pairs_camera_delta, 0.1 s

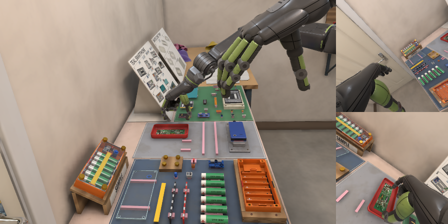R 31 18 1040, 4 93 35, -99 -1 13, 46, tips 15 5 123, 15 89 124, 6 43 74, -10 40 66, -22 39 60. L 150 -43 434, 8 90 42, 99 -2 -14, 96, tips 15 12 123, 21 -106 124, 4 -106 125, -13 -107 122, -28 -104 102. Base. Camera 1368, -7 -91 -42

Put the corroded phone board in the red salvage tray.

R: position x=+31 y=-33 z=-20 rotation rx=+1.9 ry=+0.3 rz=-1.0 grip=+1 thumb thumb_x=+0 thumb_y=-2 thumb_z=+0 index index_x=+0 index_y=+1 index_z=+0 middle middle_x=+0 middle_y=+0 middle_z=-1 ring ring_x=+0 ring_y=+0 ring_z=+0 little little_x=+0 little_y=+0 little_z=+0 | L: position x=+0 y=+0 z=+0 | base forward=+0 left=+0 turn_left=+0.0
